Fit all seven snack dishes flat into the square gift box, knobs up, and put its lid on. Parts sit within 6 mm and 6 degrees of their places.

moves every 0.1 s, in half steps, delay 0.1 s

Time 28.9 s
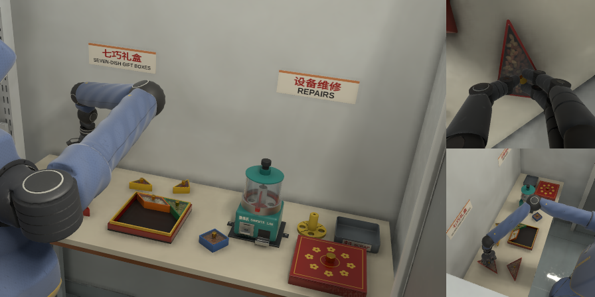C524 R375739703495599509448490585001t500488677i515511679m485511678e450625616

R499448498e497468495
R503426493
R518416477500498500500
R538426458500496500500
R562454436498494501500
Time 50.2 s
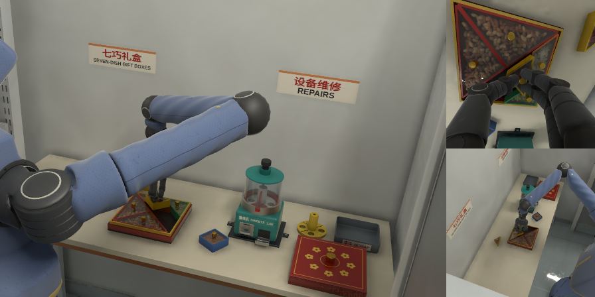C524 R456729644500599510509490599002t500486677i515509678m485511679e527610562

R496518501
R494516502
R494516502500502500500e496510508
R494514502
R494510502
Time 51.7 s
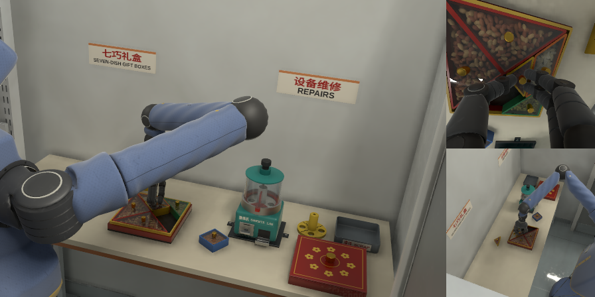C524 R455736645500599510509490599016t500480677i515518678m485518678e527615564

hold
R499494498
R499478498
R502460496
R518444484499488498500
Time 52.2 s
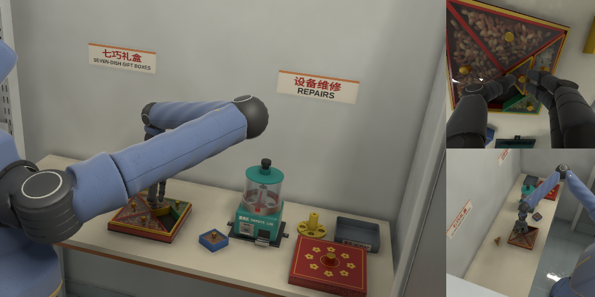C524 R455732645500599510509490599021t500478677i515521678m485521678e527612563

R541438468499474498500e531464443
R568454454502466499500e548476419
R587480440500464500500e559496404
R598496434500462500500e560506395
R599498436499462498500
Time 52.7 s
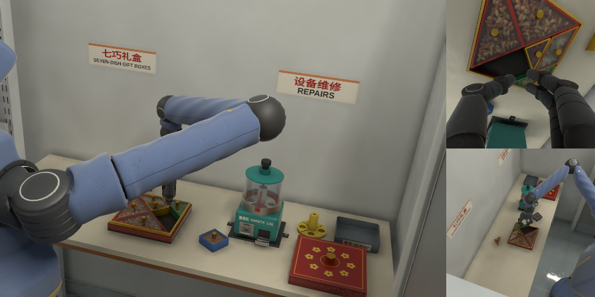C524 R471724634498599510483489598021t500478677i515521678m485521678e536607547

R597498436499462498500
R595498434499462498500e546516396
R598496434499462498500e540512395
R597496436499464498500e532514401
R590504440499468498500e528520409
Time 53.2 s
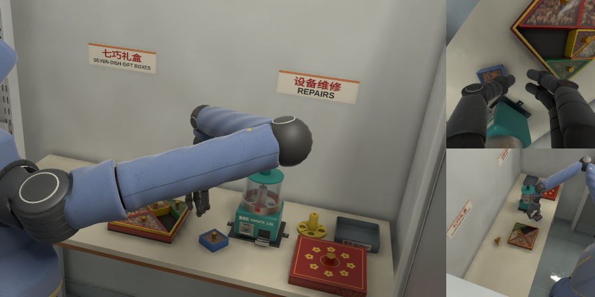C524 R498724617494599509450489586021t500478677i515521678m485521678e549610518

R578510447499472498500e521522426
R552516465499478498500e515520452
R526520481499488498500e508516480
R508514494499494498500
hold
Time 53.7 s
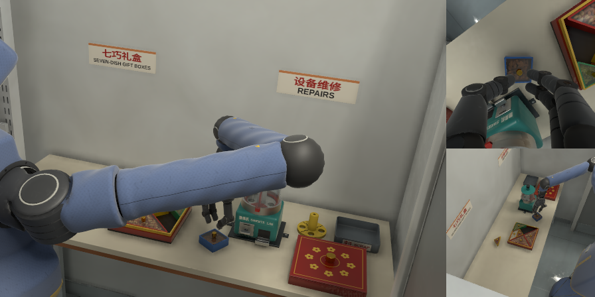C524 R513728607492599508434489574021t500478677i515521678m485521678e554615501

R497496500
hold
R499500498
R496512498
R496526498
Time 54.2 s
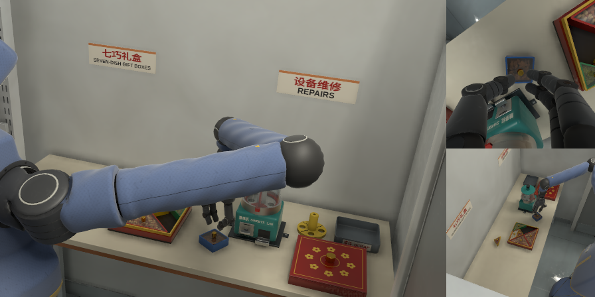C524 R513729606493599508434489574021t500478677i515521678m485521678e554615501

R496534498
R498534497t500504500i500496500m500495500
R496530498t500505500i500495500
R496526498t500505500m500494500
R497514500t500505500i500495500m500494500e501504502
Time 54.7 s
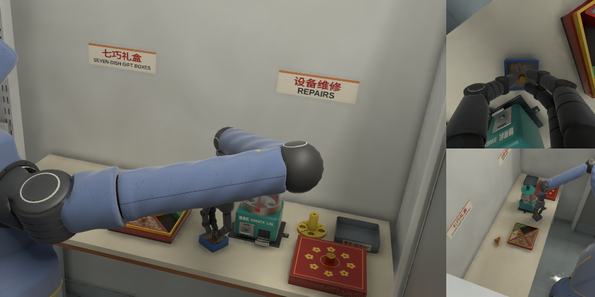C524 R513739606493599507434490574012t500482677i515517678m485517678e555619503

Rt500505500i500495500m500494500
Rt500504500i500495500m500494500
Rt500505500i500495500m500494499
Rt500499500i500495500m500494499
Rt500499500i500494500
Rt500503499i500498499m500496498
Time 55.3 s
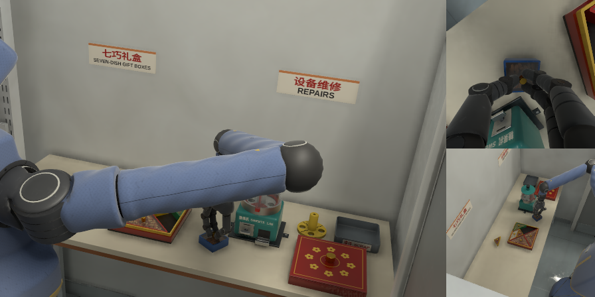C524 R513739606493599508434489574003t500487677i515512679m485512679e554619503

Rt500506498i500498498m500495498
Rm500496498
Rm500495498
R497496500i500497499
R497486500
R497470500
R496444501
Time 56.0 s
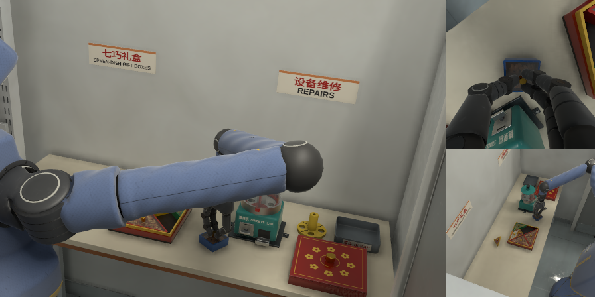C524 R513737606493599508434489574002t500487677i515511678m485511679e554618502

R488424504500502500500
R463420517500506500500e489464515
R434432535500510500500e483462544
R407460552499512498500e476468579
R391484561500514500500e470480598
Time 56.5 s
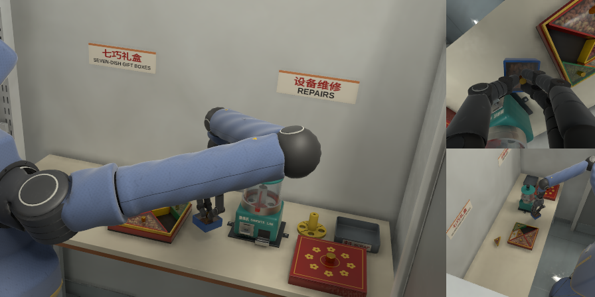C524 R501720613494599509439489578002t500487677i515511678m485511679e551609511

R385496563500514500500e464486604
R385496563501514502500e458488606
R390498559501512502500e457494602
R400502552501510502500e459500591
R426512538501508502500e471508565
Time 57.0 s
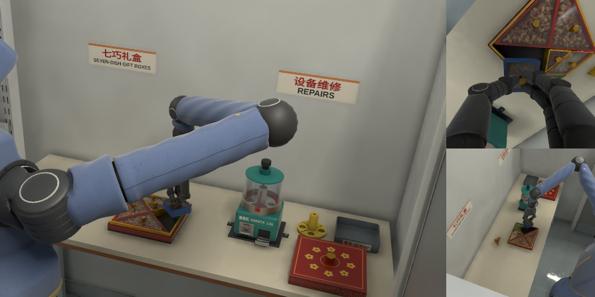C524 R475720628495600509448490585002t500487677i515511678m485511679e542605534

R456518521501506502500
R481510508
hold
hold
hold
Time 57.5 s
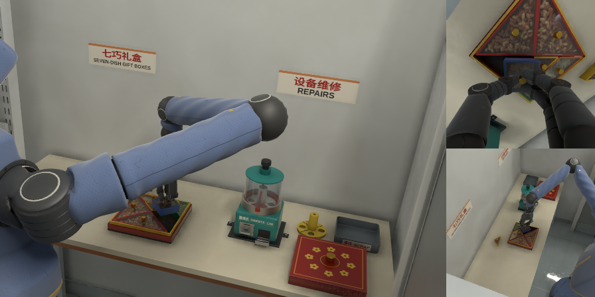C524 R467724633495599509451489587002t500487677i515511678m485511679e537606545

R497498500
hold
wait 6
R498506497499498498500
R497518495499498496500i500498499m500496498
R495524496499498496500t500504499
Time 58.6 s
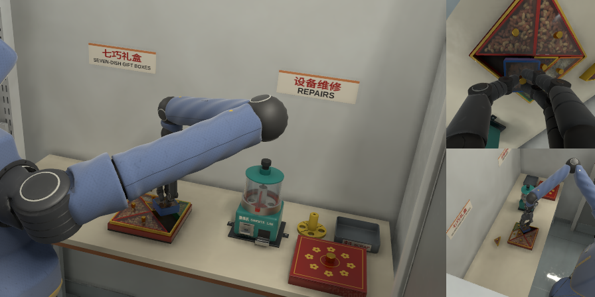C524 R467724633495599509450490586002t500487677i515511678m485511679e537606545

R496522498
R499520498
R499520498
R497520500
R497518502
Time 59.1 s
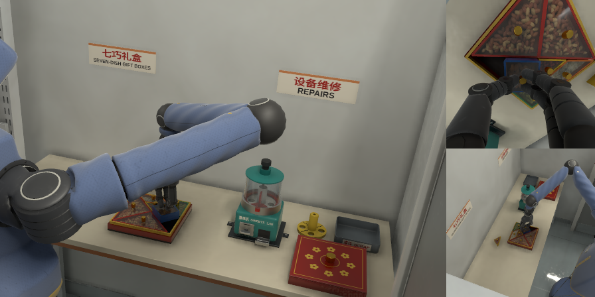C524 R467732632496600508449491586002t500487677i515511678m485511679e537611548

R497516502e499508506
R496514501
R496510501
R497506500m500496499
R497502500
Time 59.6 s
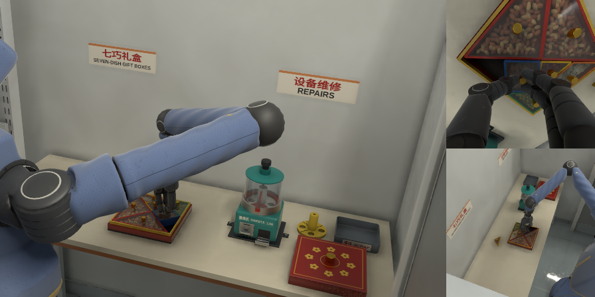C524 R466736633497600508449491586002t500487677i515511678m485511679e536612549

R497500500
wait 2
Rt500502499i500499500m500497499
R499498498t500498499i500503500m500502499
R499496498t500493500i500508500m500507499
R497492500t500492500i500509500m500509499
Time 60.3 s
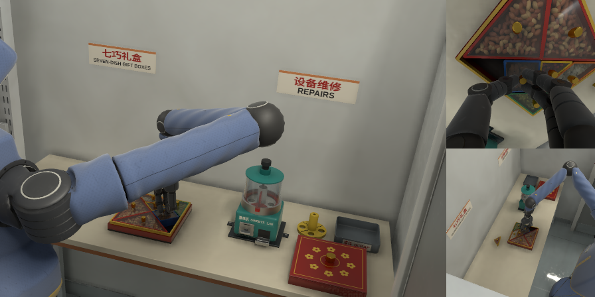C524 R467736633496600508449491586006t500485676i515513678m485513678e536613549

R496478501t500493500i500509500m500509499
R494460505500502500500i500504500m500505500
R485442520501508502500m500502500
R473436544501516502500e474470526
R456454573500520500500e451478562
